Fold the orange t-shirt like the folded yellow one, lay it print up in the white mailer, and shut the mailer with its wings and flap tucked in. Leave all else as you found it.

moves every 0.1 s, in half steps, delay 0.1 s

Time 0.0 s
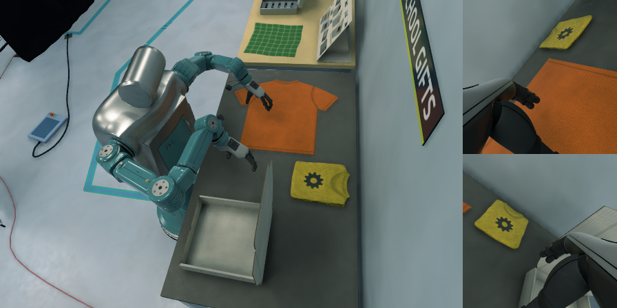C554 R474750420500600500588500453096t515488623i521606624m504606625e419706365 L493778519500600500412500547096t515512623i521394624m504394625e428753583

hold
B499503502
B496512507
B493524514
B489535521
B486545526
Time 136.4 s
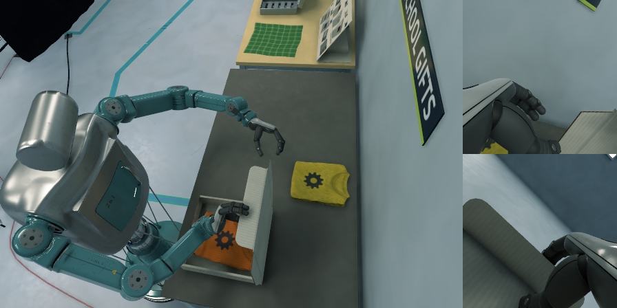C554 R481716349596480478480402504060t515513625i521588624m505587623e395728305 L501729414503538407400500497045t516483625i521423626m504423625e411724489

R498492500502500510500m499496502
R498492499502500508500
R498492500502500508500m500497500
R498496500
hold
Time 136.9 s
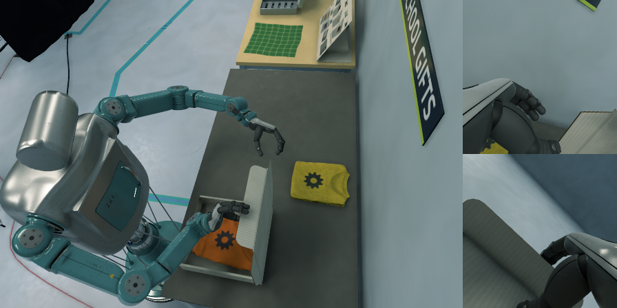C554 R481714349597489478489401502066t515507624i521587626m504588625e395726302 L501729414503538407400500497045t516483625i521423626m504423625e411724489

hold
R500500500
R498500500500500502500t500503500i500498500m500497501 Lt499497500i500503500m500503500
R482500502500496506500t500508500i500492500m500492501 Lt500498500i500502500m500501500
R464500503501492512500t500512500i500489500m500488500 Lt500492499i500506499m500503500
R448502496503488520500t500511500i500489500m500489500 L500500498500502500500t500499500i500501500m499500500
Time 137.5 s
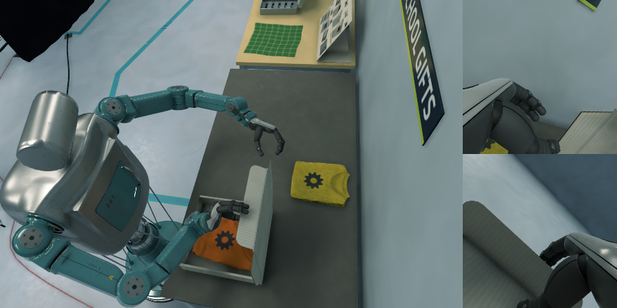C554 R479714349597491479491400502059t515510624i521584626m504583626e394726300 L501729414503538407400500497042t515482625i521425626m504425625e411724489

R439504488506484523500t501500500i500500499m500501500 Lt500494499i500505499m500503499
R446504480508482525500t501502499i500500499m500502499e465486434 L501500498t500501500i500501500m500502500
R461504477512482524500t501509498i499496499m500500498 L501500498500502500500t500496500i500503500
R475504473517484520500t501514498i499492499m500496499 Lt500502501i500499501
R482506467521486518500 L500500500
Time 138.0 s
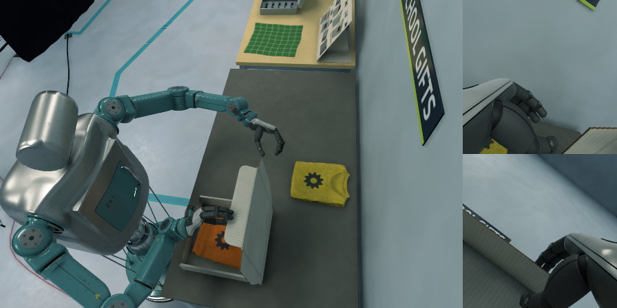C554 R466716346599513494512401496042t516520624i521577625m504578625e386724284 L501729414502538407400500498034t515477624i521429625m504427625e411724488

R484506461523488517500t500511498i500489499m500492500 L500498498
R484508452525488518500t500508498i500489498m500492499 Lt500501500
R483510447525486518500t499490502i500502501m500499501e452476448 L500500498
R484512442525486518500e448470447
R486512442523486519500i500507502m499501501e444470450 L501500498
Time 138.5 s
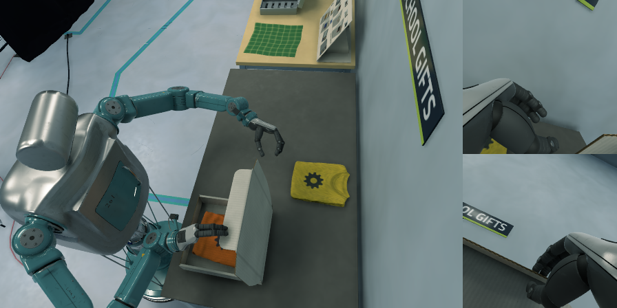C554 R460718335595530513532408476028t516529623i521569625m505574626e372719268 L501729413502538407400500498036t515479625i521428626m504427625e412724488

R486512442523486519500i500502501e441472453 L501500496
R488514443525486518500m499495499e443472461
R491514447526488520500i500499499m499493498
R495514448526488520500m499492498 L501500498
R499514447525488518500
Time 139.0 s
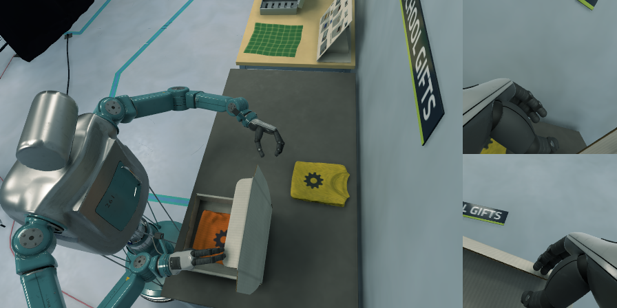C554 R456721322587539530549421464038t515522624i521573626m504576626e359713259 L501729413502538407400500498036t515479625i521428626m504427625e412724488

R503510446527488516500m501500500 L500500498
R507508445527488516500 L500498498
R512510441525488517500m500502500 L500500498
R514512441525488517500 L499500496
R519510444527488518500 L499500496
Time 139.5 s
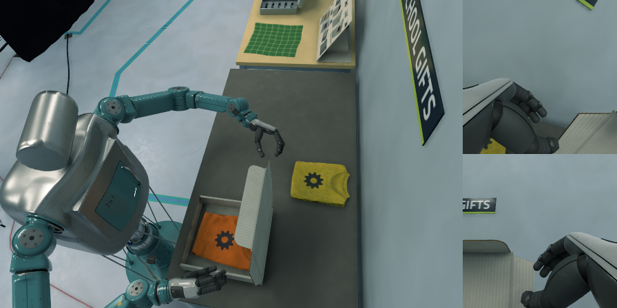C554 R458724307574543551566442453036t515522624i521572625m504572625e346707254 L501729412502538407400500498036t515479625i521428626m504427625e412724488

R521510452527488518500
R521510460525490517500 L501498498
R523510468525490517500
R527508477523490519500 L500500498
R532508486522490521500
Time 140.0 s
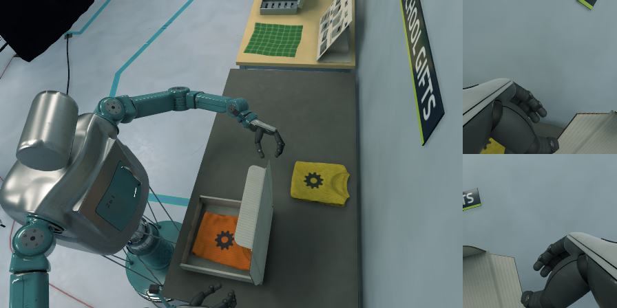C554 R462727297562540567578463449036t515522624i521572625m504572625e346707254 L501729411502538407400500498036t515479625i521428626m504427625e412724488

R537506493520490522500 L500500498
R540508496518490524500 L500500498
R537506501514492523500e552448510
R532502504512494522500e550446512 L500500498
R526500504508496517500e540458513
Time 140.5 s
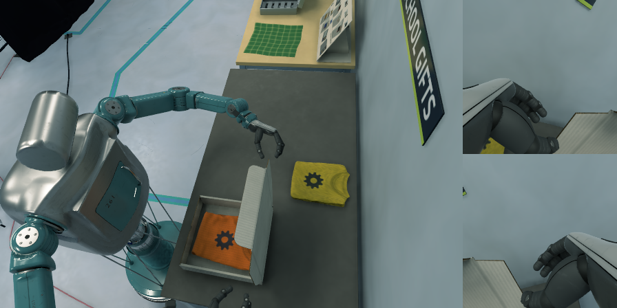C554 R472729296546538580588492453036t515522624i521572625m504572625e361697257 L501729411502538407400500498036t515479625i521428626m504427625e412724488

R518502506507498511500e525474510
R509500504
R502500501500500502500
hold
hold
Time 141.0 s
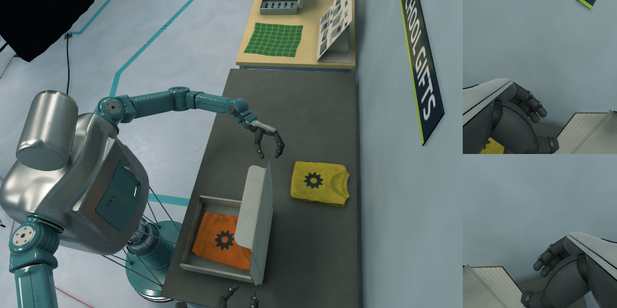C554 R475729297542537583589500455036t515522624i521572625m504572625e364693258 L501729411502538407400500498036t515479625i521428626m504427625e412724488

R502502508t500502500i500499500m500498500 L500504492t500496500i500505500m500503500
R506506515t500504500i500496500m500496500 L500506484t500494500i500506500m500505500
R510510522m500496500 L498510476t500494500m500505500
R511512526t500504500i500496500m500496500 L497512470t500499499m500502500
R510514531t499503500i500496500m500496500 L496514468t500495499i500504499m500501500
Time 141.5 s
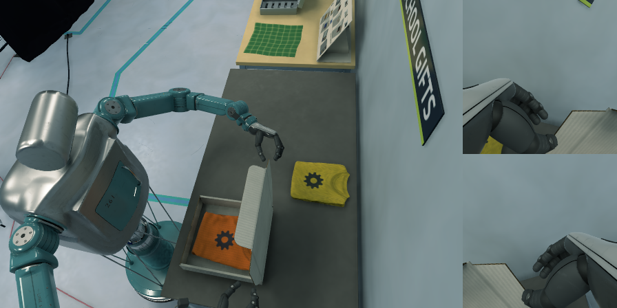C554 R476730299542537583589500455030t516525624i521569625m504569625e366694259 L501730408502538407400500498026t515474625i521434626m504432625e413725486

R510512531t500501500i500499500m501500500 L497512470t500499500i500501500m500502500
R511512526t500507498i500496499m500498499 L497512472t500498500i500502499m500501500
R510510522t500499500i500501500m500500501 L498510476t500501500i500499500m500502500e506500492
R506508517t500505499i500497500m500498500 L500508482m500501500
R503506514t501510498i500493499m500496499 L499506488
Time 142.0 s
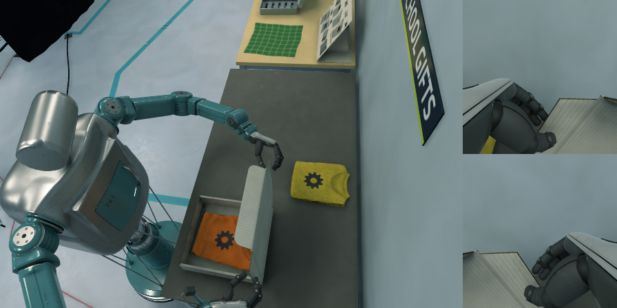C554 R479733307542537583589500455021t515530623i521565625m504566625e370697261 L500733400502538407400500498021t516471624i521436625m504434625e414726483

Rt500499501i500500501m500499500
Rm500501501 L500500498
Rm500502501
hold
Rt500503500i500496500m500497500 Lt500498500i500503500m500503500
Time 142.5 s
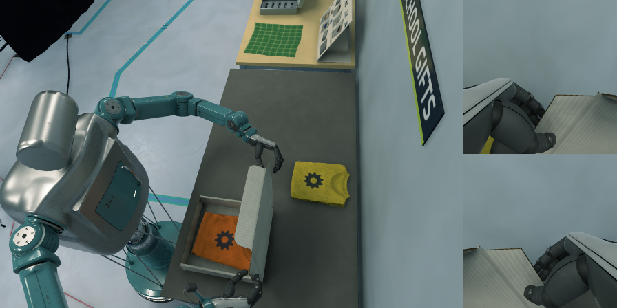C554 R479734309542537583589500455021t515529624i521565626m504565625e371698262 L500734398502538407400500498022t515472624i521435625m504435625e415726482

Rt500505500i500494500m500495500 Lt500496500i500505500m500505500
Rt500505500i500493500m500495500 Li500505500m500505500
Rt500504500i500493500m500494500 Lt500497500i500505500m500505500
Rt500504500i500493500m500494500 Lt500497500i500505500m500505500
Rt500504500i500493499m500494499 Lt499497500i500505500m500505500
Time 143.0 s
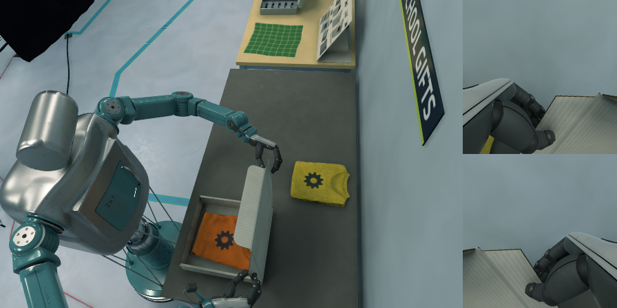C554 R479734308542537583589500455008t515535624i521557626m504559626e371698262 L500734398502538407400500498011t516468624i521441626m504441625e415726482

Rt500504500m500494499 Lt499497500i500506500m500505500
Rt500504500m500499500 Lt500496500i500506500m500505500
Rt500503499i500497499m500499500 Lt500496500m500505500
Rt501509496i500493497m500497498 Lt500499500i500502499m500501500
Rt501514494i499490496m500495497 Lt501494498i500505498m500502498
